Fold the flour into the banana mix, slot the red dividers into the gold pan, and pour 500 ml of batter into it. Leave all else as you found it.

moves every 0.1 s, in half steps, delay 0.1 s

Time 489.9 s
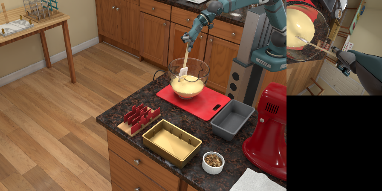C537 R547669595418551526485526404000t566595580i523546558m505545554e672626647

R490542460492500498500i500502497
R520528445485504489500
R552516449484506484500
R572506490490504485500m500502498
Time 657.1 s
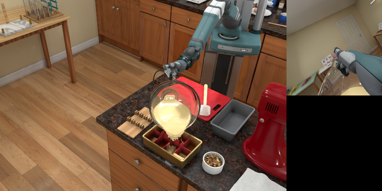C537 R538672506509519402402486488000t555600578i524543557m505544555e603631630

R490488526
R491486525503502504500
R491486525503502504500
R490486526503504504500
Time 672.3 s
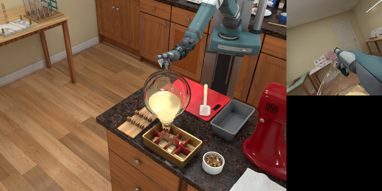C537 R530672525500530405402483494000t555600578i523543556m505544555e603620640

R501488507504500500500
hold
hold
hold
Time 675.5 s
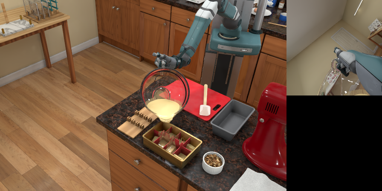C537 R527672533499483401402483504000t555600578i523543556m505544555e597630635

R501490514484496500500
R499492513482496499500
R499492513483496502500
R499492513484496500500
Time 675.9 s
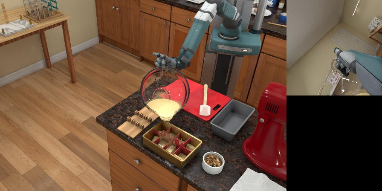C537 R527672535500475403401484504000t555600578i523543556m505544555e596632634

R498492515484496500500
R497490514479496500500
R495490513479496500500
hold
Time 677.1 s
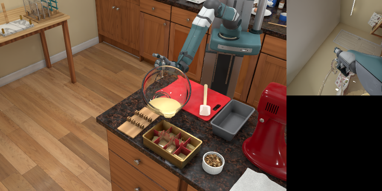C537 R528673537503461408401485504000t555600578i523543556m505544555e593637632

hold
hold
hold
hold
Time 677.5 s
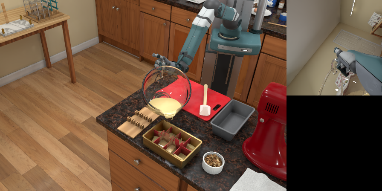C537 R528673537503461408401485504000t555600578i523543556m505544555e593637632

hold
R494486510
R491486511489502499500 B500500501
B500500503
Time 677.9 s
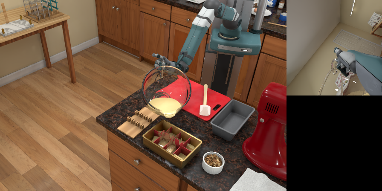C537 R527673537502461408401485504000t555600578i523543556m505544555e593637632

R491488509 B499500505
R490488510 B499500506
R488486514 B499500507
R482486515494504499500 B499500508
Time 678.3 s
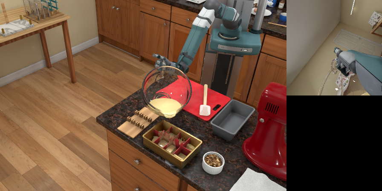C537 R528673537503460408401485503000t555600578i523543556m505544555e594638632

R481486514 B499500509
R476486519491504500500 B499500510
R473486519491504500500 B499500511
R469488522491506500500 B498500513
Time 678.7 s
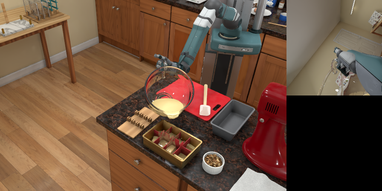C537 R530673536504461408401485502000t555600578i523543556m505544555e595638632

R468488524492506498500 B498500514
R467486525492506498500 B498500515
R465486526491506500500 B498500515
R459488528491508500500 B498500517
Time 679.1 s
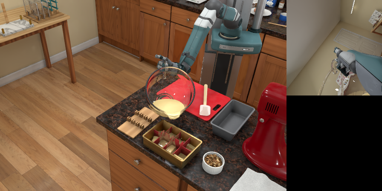C537 R531673535505461408401485501000t555600578i523543556m505544555e596638632

R456488530492508498500 B498500518
R456486530492508498500 B498500519
R453486531491510500500 B497500519
R449488533491510500500 B497500520
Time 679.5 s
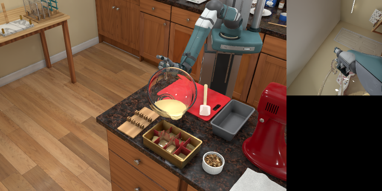C537 R533673534505460408401485501000t555600578i523543556m505544555e597639632

R446488534492510498500 B497500521
R445486536492510498500 B497500522
R445486536492510498500 B497500522
R442486538492510498500 B497500523
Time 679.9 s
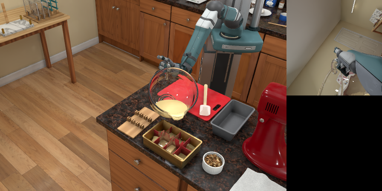C537 R534673533506460408401485500000t555600578i523543556m505544555e598640632

R440486537492510498500 B497500524
R439486539491512500500 B497500525
R438488541491512500500 B497500525
R435488542492512498500 B497500525
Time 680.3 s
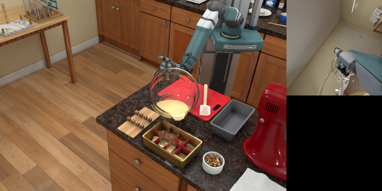C537 R535673532507460408401484500000t555600578i523543556m505543555e599642633

R435488542492512498500 B497500525
R433486542492512498500 B497500525
R433486542492512498500 B497500525
R432486544492512498500 B497500526
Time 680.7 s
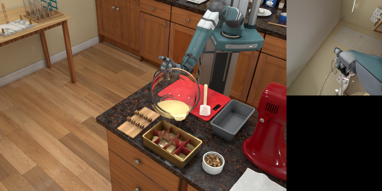C537 R535673532507461408401485499000t555600578i523543556m505543555e600643634

R433486542491512500500 B497500526
R433486542491512500500 B496500526
R432486544492512498500 B496500526
R431486546492512498500 B497500526
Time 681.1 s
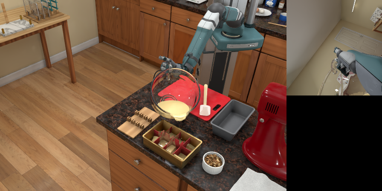C537 R536673532507460408401484499000t555600578i523543556m505543555e601644634

R432486544491512500500 B497500525
R433488542492512498500 B497500525
R430488543492512498500 B497500525
R432484544492512498500 B497500525
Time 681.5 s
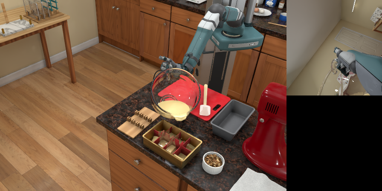C537 R536673532507461408401485499000t555600578i523543556m505544555e601646635

R435486542491512500500 B496500524
R434488543491512500500 B497500524
R434488543492512498500 B497500523
R435486542492512498500 B497500523
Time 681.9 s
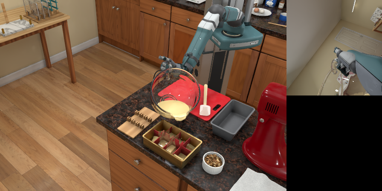C537 R535673532507461408401484499000t555600578i523543556m505543555e602647637

R438486541492510498500 B497500522
R438486541492510498500 B497500521
R439486539492510498500 B497500520
R442486538491510500500 B498500519
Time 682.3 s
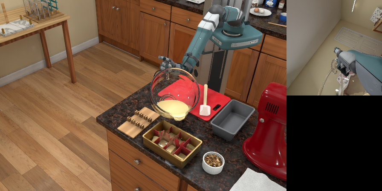C537 R535673533507461408401485499000t555600578i523543556m505543555e602648638

R444486538491510500500 B498500519
R446486534492510498500 B498500518
R448486535492510498500 B498500517
R450486536492510498500 B498500515
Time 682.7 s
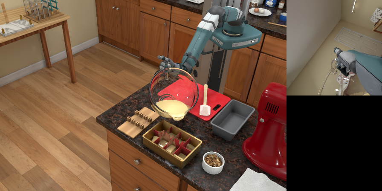C537 R534673533507461408401484499000t555600578i523543556m505544555e602649639

R454488534492508498500 B498500514
R455486532492508498500 B498500514
R458486529491508500500 B498500513
R461484529491508500500 B498500511
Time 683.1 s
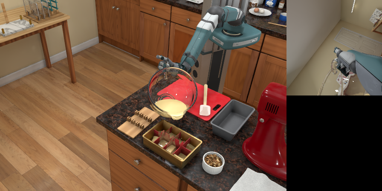C537 R533673534506461408401485500000t555600578i523543556m505544555e601650640

R462486527 B499500510
R465486526492506498500 B499500509
R470486525492506498500 B499500508
R471486523 B499500506
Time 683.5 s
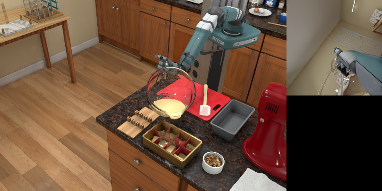C537 R531673535506461408401485501000t555600578i523543556m505543555e601651640

R474486522491506500500 B499500505
R479486518 B500500504
R481486517 B500500503
R484486516492504498500
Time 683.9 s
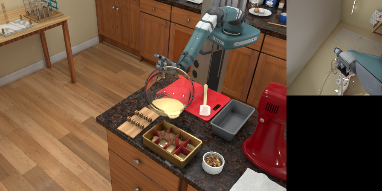C537 R530673536505461408401484502000t555600578i523543556m505543555e600652641

R486486517
R487488515
R490486513
R492486509
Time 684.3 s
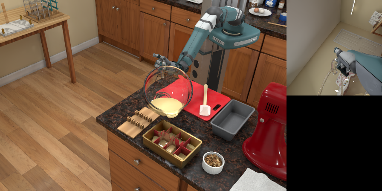C537 R528673537504461408401484502000t555600578i523543556m505543555e600652642

hold
hold
hold
R503488502
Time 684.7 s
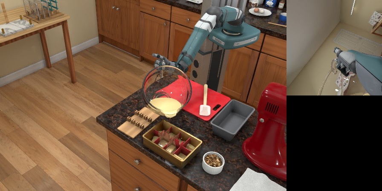C537 R528673537504461408401484503000t555600578i523543556m505543555e600652642

hold
hold
hold
hold
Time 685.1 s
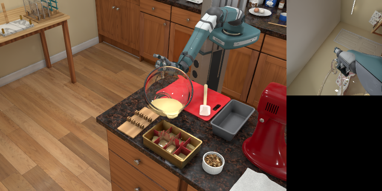C537 R529673536504461408401484502000t555600578i523543556m505543555e600652641

hold
R495484509
hold
Re501506507
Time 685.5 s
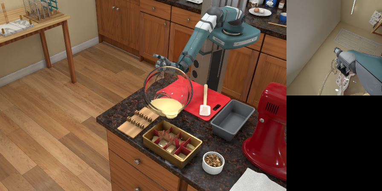C537 R529673536504461408401484502000t555600578i523543556m505544555e600652641

Re502508508
Re502508508
Re502508508
Re502510508
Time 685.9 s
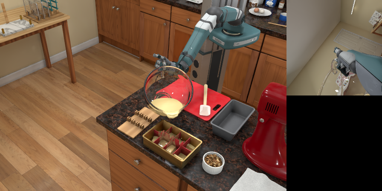C537 R529673536504461408401484502000t555600578i523543556m505543555e600652641

Re502510508
Re502510508
Re502510508
Re502508508
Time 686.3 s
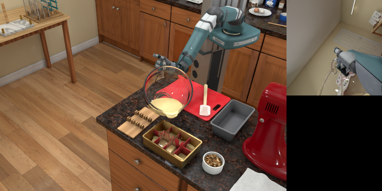C537 R529673536504461408401484502000t555600578i523543556m505543555e600652641

Re502508508
Re502508508
Re502508508
Re502508508
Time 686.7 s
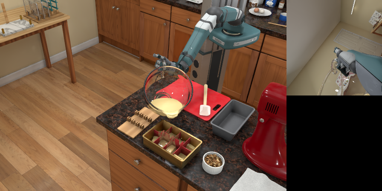C537 R529673536504461408401484502000t555600578i523543556m505543555e600652641

Re502508508
Re502508508
Re502508508
Re502508508
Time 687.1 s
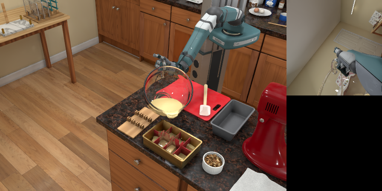C537 R529673536504461408401484502000t555600578i523543556m505543555e600652641

Re502508508
R503488502494500499500
hold
R499488506491500500500
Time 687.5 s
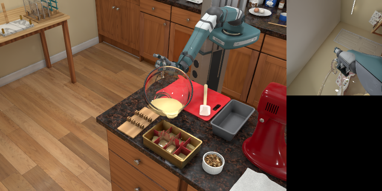C537 R529673536505461408401484502000t555600578i523543556m505544555e600652641

R492488514487500499500
R491490516485500498500
R488490516483500497500
R488490516480498498500
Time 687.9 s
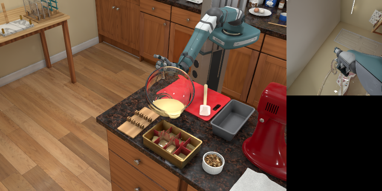C537 R529673536505459409401484501000t555600578i523543556m505543555e600653641

R487490518480498498500
R487492518480498498500
R486490517480498498500
R486490517480498498500
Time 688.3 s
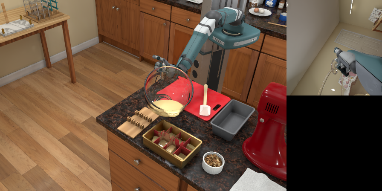C537 R528674538507452412401485501000t555600578i523543556m506543555e599657640

R483492518480498498500
R481494517480498495500
R481492517480498495500
R480492519479498497500
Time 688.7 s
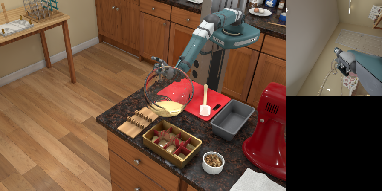C537 R527675538508446416401485500000t555600578i523543556m506543555e598662640

R478492520479498497500
R476494519478498494500
R476492519478498494500
R476492519478498494500
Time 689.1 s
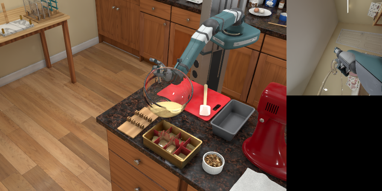C537 R525677539510441420401486498000t555600578i523543556m506543555e597669639

R473490519478498494500
R472492521478496494500
R475490520
hold
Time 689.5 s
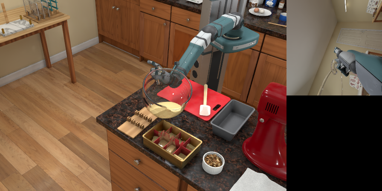C537 R523679539511435425401488496000t555600578i523543556m506543555e596679639

hold
hold
R483482522486502497500
hold
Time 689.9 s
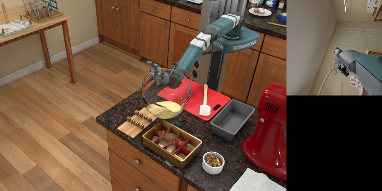C537 R523679539512435425401488496000t555600578i523543556m506543555e596680639

R483482522484500496500
hold
R483484522
hold
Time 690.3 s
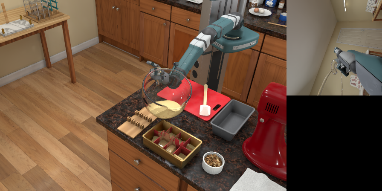C537 R523679539512434426401488495000t555600578i523543556m506543555e596681639

hold
hold
hold
hold
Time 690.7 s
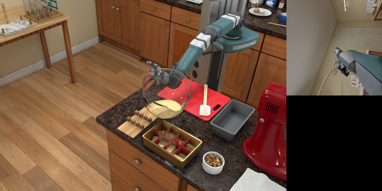C537 R523679539512434426401488495000t555600578i523543556m506543555e596681639

hold
hold
hold
hold
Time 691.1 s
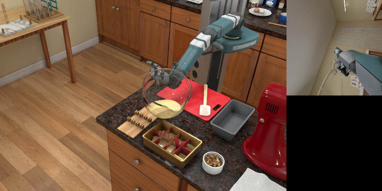C537 R523679539512434426401488495000t555600578i523543556m506543555e596681639

hold
hold
hold
hold
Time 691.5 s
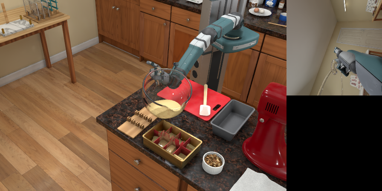C537 R523679539512434426401488495000t555600578i523543556m506543555e596681639

hold
R487482527
R490480531
R495476538
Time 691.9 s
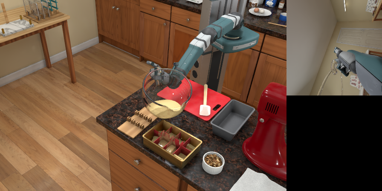C537 R523679539512434426401488495000t555600578i523543556m506543555e596680639

R501472544
R506466551486502497500
R511462559
R517462567e504422525
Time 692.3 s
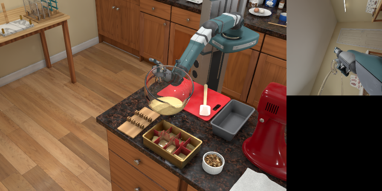C537 R526677544511434426401488496000t555600578i523543556m506543555e596669640

R523464573487502495500e510432531
R525462574
R525452574
R523452573483502497500e512438532
